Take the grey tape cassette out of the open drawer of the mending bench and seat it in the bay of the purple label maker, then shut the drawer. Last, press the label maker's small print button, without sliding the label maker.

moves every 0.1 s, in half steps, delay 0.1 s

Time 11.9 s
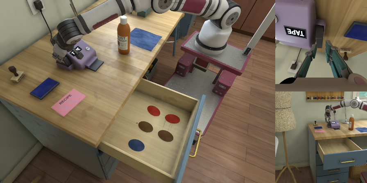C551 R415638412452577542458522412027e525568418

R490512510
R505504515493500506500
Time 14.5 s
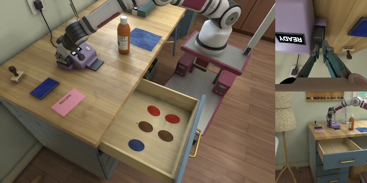C551 R414644417445576535456509411009e525563421

R502500500
R505484495e505492497
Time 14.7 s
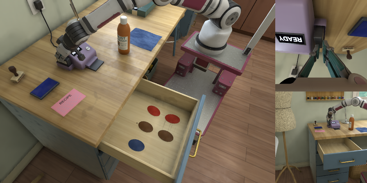C551 R414644417445576535456509411009e525563421

R525466484
R549454471498500498503
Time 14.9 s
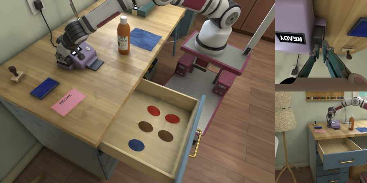C551 R415643416445576535456509411009e526562421

R577470467498500498503
R597492466498500498495
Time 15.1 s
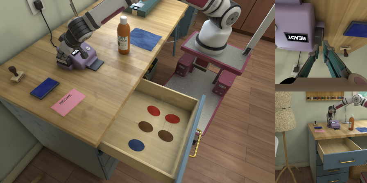C551 R424638411446577533456508410012e532552418

R606504468498502498500e560436466
R606508470497502497500e559448462
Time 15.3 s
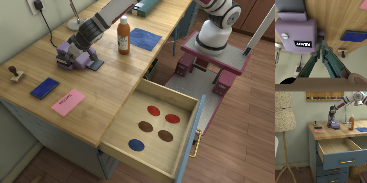C551 R433638409446577533456507410005e535548417

R606510470497500497500
R608512472497500497500
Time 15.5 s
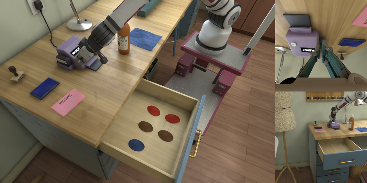C551 R447640404447578532456507410005e546539411

R607508472
R606510470499502496500
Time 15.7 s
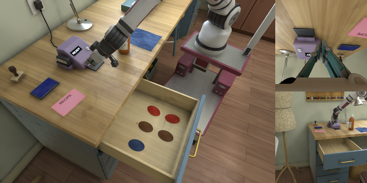C551 R459642401447579531456506410005e552534408

R606512470497502497500
R606512470e561474470
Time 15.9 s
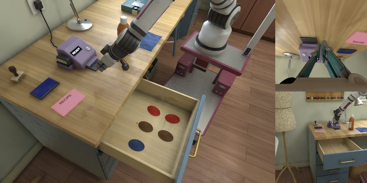C551 R471643398448580531456506410005e558531405

R604512471497500497500e559478470
R606512470
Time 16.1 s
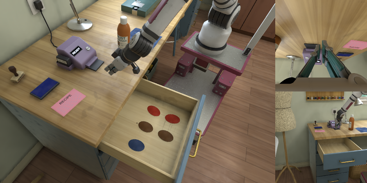C551 R479644395448580530456505410005e562530404

R607510472
R606512470499500496500
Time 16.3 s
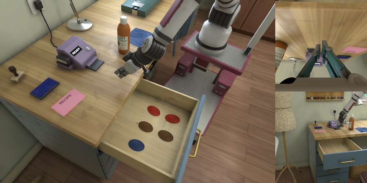C551 R494646391449581529456505410005e572526399

R605510473497500497500
R605512473
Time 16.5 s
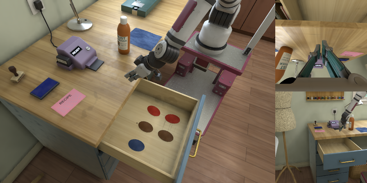C551 R505648388449582528457504410005e577524398

R606512470497500497500e553494482
R604512471
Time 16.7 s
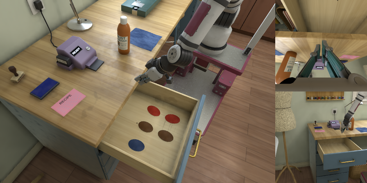C551 R517649384450582527457504410005e584524396

R607512472497502497500
R605510473
